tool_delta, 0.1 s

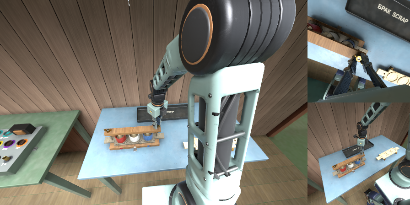R 20 552 408, 0 100 0, 72 0 70, 18. Base. Camera 717, 0 67 74, 100 0 0

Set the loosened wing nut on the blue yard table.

R499501497500500488482 B500500500
